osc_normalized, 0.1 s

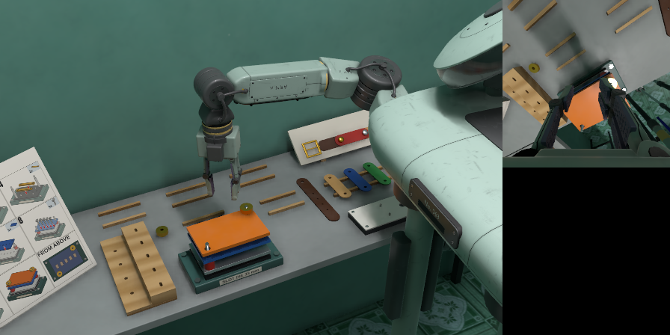R 566 342 941, -1 0 -100, -44 -90 0, 43. Base. Camera -557 571 1774, 80 -21 -57, -29 -96 -5

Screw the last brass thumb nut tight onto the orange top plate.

[0.034, 0.065, -0.019, -0.010, -0.010, 0.224, 0.28, 0.000, 0.000, 0.000]
